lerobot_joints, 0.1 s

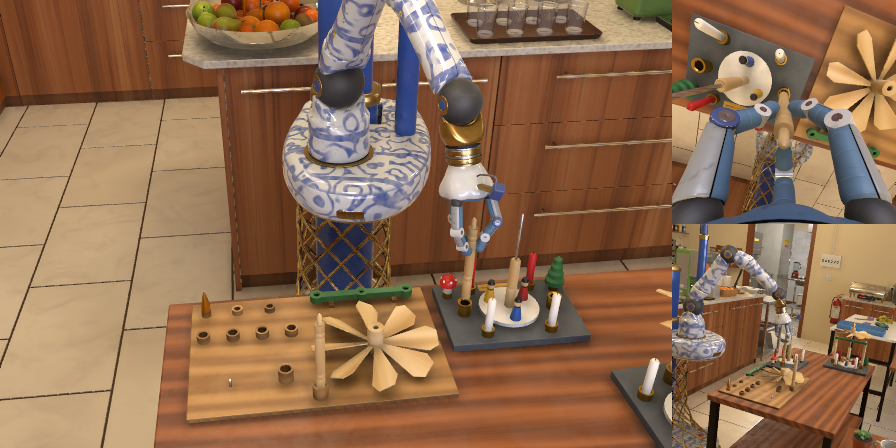R joints -30 24 1 104 -1 36 122, 504 264 168, 24 14 -96, 2 -99 -14, 10, tips 0 -13 145, 11 6 146, -10 6 145. Torso joints 523. Base. Camera 1608 121 901, -84 -7 -53, -8 100 0
{"j1.pos": -30.1, "j2.pos": 23.5, "j3.pos": 0.9, "j4.pos": 104.0, "j5.pos": -0.9, "j6.pos": 36.3, "j7.pos": 121.5, "grip.pos": 7, "thumb_x.pos": 0.0, "thumb_y.pos": -13.5, "thumb_z.pos": 145.3, "index_x.pos": 11.3, "index_y.pos": 6.5, "index_z.pos": 145.8, "middle_x.pos": -10.3, "middle_y.pos": 6.2, "middle_z.pos": 145.2, "t1.pos": 523.2, "forward.pos": 0.0, "left.pos": 0.0, "turn_left.pos": 0.0}

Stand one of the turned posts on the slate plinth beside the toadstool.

{"j1.pos": -30.2, "j2.pos": 24.5, "j3.pos": 0.8, "j4.pos": 104.7, "j5.pos": -0.9, "j6.pos": 34.5, "j7.pos": 121.5, "grip.pos": 7, "thumb_x.pos": 0.0, "thumb_y.pos": 7.2, "thumb_z.pos": 133.2, "index_x.pos": -14.8, "index_y.pos": -9.3, "index_z.pos": 124.9, "middle_x.pos": 13.7, "middle_y.pos": -7.8, "middle_z.pos": 127.2, "t1.pos": 523.2, "forward.pos": 0.0, "left.pos": 0.1, "turn_left.pos": 0.0}
